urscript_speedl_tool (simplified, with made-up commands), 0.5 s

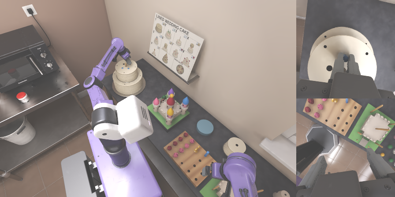R 270 721 158, 2 99 13, 98 0 -20, 94. L -166 833 1010, 26 94 21, 61 1 -79, 12. Base. Camera 1073, -1 79 61, 100 2 0

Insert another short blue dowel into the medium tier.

right: speedl(in_tool([0.000, 0.000, 0.000, 0.00, 0.00, 0.00]), a=5)
right: rq_move(1)
left: speedl(in_tool([0.000, 0.000, 0.003, 0.00, 0.00, 0.00]), a=5)
left: rq_move(254)
set_base([0.000, 0.000, 0.000])
